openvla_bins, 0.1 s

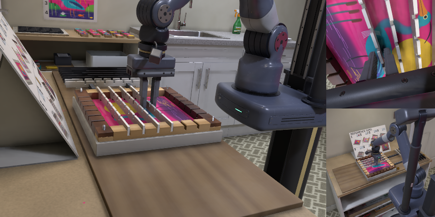R -38 -15 806, -9 94 34, -91 6 -41, 16. Base. Camera 329, 9 -94 -34

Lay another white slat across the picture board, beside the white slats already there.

127 123 128 128 130 128 37 128 128 128
